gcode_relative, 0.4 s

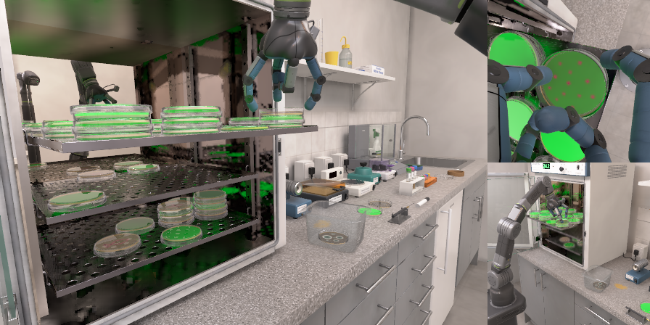R 453 -63 395, 33 -23 -91, -75 53 -41, 0, tips 0 -34 142, 55 0 147, 0 -21 94, -54 0 147. Camera 86 379 366, 73 -67 -15, -68 -73 -3

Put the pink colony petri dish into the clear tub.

G91 G1 X1.6 Y-0.6 Z-4.9
